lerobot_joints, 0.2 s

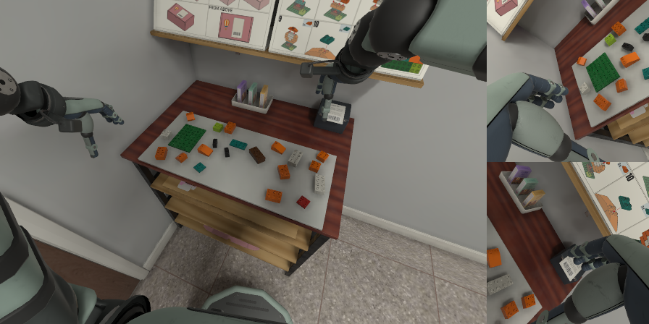R joints 153 14 41 96 46 -22 -11, 549 -116 1104, 0 0 -100, 100 0 0, 81, tips 13 -10 103, 18 89 104, 3 90 105, -11 90 102. L joints 166 -14 -58 126 -51 -19 -18, 401 348 1079, 0 0 -100, -100 0 0, 81, tips 13 10 103, 18 -89 104, 3 -89 105, -11 -90 102. Torso joints 673. Base. Camera 127 11 1399, 60 8 -79, 14 -99 0
{"right_j1.pos": 153.4, "right_j2.pos": 14.0, "right_j3.pos": 41.4, "right_j4.pos": 95.6, "right_j5.pos": 46.4, "right_j6.pos": -21.8, "right_j7.pos": -11.1, "right_grip.pos": 100, "right_thumb_x.pos": 12.5, "right_thumb_y.pos": -10.3, "right_thumb_z.pos": 103.3, "right_index_x.pos": 17.8, "right_index_y.pos": 89.0, "right_index_z.pos": 104.3, "right_middle_x.pos": 3.3, "right_middle_y.pos": 89.6, "right_middle_z.pos": 105.3, "right_ring_x.pos": -10.6, "right_ring_y.pos": 89.9, "right_ring_z.pos": 102.2, "left_j1.pos": 165.8, "left_j2.pos": -13.7, "left_j3.pos": -57.8, "left_j4.pos": 125.8, "left_j5.pos": -51.4, "left_j6.pos": -18.9, "left_j7.pos": -17.7, "left_grip.pos": 100, "left_thumb_x.pos": 12.6, "left_thumb_y.pos": 10.3, "left_thumb_z.pos": 103.3, "left_index_x.pos": 17.7, "left_index_y.pos": -89.0, "left_index_z.pos": 104.3, "left_middle_x.pos": 3.4, "left_middle_y.pos": -89.5, "left_middle_z.pos": 105.3, "left_ring_x.pos": -10.6, "left_ring_y.pos": -90.1, "left_ring_z.pos": 102.1, "t1.pos": 673.0, "forward.pos": 0.0, "left.pos": 0.0, "turn_left.pos": 0.0}

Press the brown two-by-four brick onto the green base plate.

{"right_j1.pos": 153.5, "right_j2.pos": 14.0, "right_j3.pos": 41.4, "right_j4.pos": 95.6, "right_j5.pos": 46.4, "right_j6.pos": -21.8, "right_j7.pos": -11.0, "right_grip.pos": 100, "right_thumb_x.pos": 12.5, "right_thumb_y.pos": -10.3, "right_thumb_z.pos": 103.3, "right_index_x.pos": 17.8, "right_index_y.pos": 89.0, "right_index_z.pos": 104.3, "right_middle_x.pos": 3.3, "right_middle_y.pos": 89.6, "right_middle_z.pos": 105.3, "right_ring_x.pos": -10.6, "right_ring_y.pos": 89.9, "right_ring_z.pos": 102.2, "left_j1.pos": 165.8, "left_j2.pos": -13.8, "left_j3.pos": -57.9, "left_j4.pos": 125.9, "left_j5.pos": -51.5, "left_j6.pos": -18.9, "left_j7.pos": -17.7, "left_grip.pos": 100, "left_thumb_x.pos": 12.6, "left_thumb_y.pos": 10.3, "left_thumb_z.pos": 103.3, "left_index_x.pos": 17.7, "left_index_y.pos": -89.0, "left_index_z.pos": 104.3, "left_middle_x.pos": 3.4, "left_middle_y.pos": -89.5, "left_middle_z.pos": 105.3, "left_ring_x.pos": -10.6, "left_ring_y.pos": -90.1, "left_ring_z.pos": 102.1, "t1.pos": 673.0, "forward.pos": 0.0, "left.pos": 0.0, "turn_left.pos": 0.0}
